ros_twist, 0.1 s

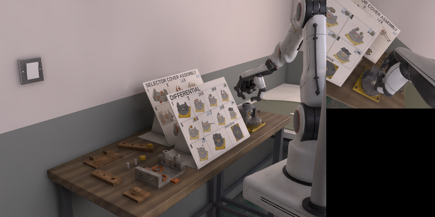R 579 -311 1001, 8 2 -100, 97 24 8, 11, tips 25 44 155, 25 90 156, 9 62 105, -14 57 94, -30 56 84. Base. Camera -458 970 1457, 77 -57 -29, -60 -80 -2

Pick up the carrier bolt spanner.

twist: {linear: {x: 0.000, y: 0.009, z: 0.003}, angular: {x: 0.00, y: 0.00, z: 0.00}}
gripper: {position: 0.011}
thumb: {thumb_x: 0.000, thumb_y: 0.000, thumb_z: 0.000}
index: {index_x: 0.000, index_y: 0.000, index_z: 0.000}
middle: {middle_x: 0.000, middle_y: 0.000, middle_z: 0.000}
ring: {ring_x: 0.000, ring_y: 0.000, ring_z: 0.000}
little: {little_x: 0.000, little_y: 0.000, little_z: 0.000}
cmd_vel: {linear: {x: -0.001, y: -0.022}, angular: {z: 0.00}}
